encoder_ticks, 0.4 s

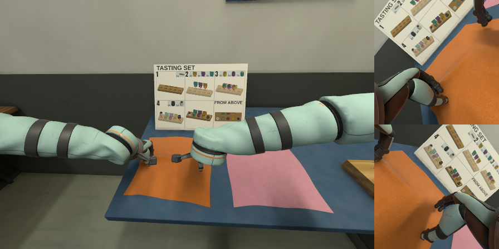R joints 125 44 -101 109 -139 82 -101, 564 -17 30, 1 0 -100, 100 -2 1, 57, tips 13 4 105, 17 74 105, 3 75 105. L joints 123 70 -110 121 75 -66 109, 568 171 14, 0 0 -100, -100 2 0, 8, tips 15 -24 106, 18 -44 103, 3 -46 103. Torso joints 104. Base. Camera 260 6 413, 80 6 -60, 6 -100 -2
3471,2544,901,3283,464,2981,896,57,13,4,105,17,74,105,3,75,105,3443,2846,801,3419,2897,1294,3284,8,15,-24,106,18,-44,103,3,-46,103,104,0,0,2048

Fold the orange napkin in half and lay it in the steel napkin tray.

3472,2544,901,3283,464,2981,895,58,13,4,105,17,74,105,3,74,106,3435,2846,800,3419,2878,1296,3293,0,18,-41,102,17,-39,101,4,-40,101,104,0,0,2048
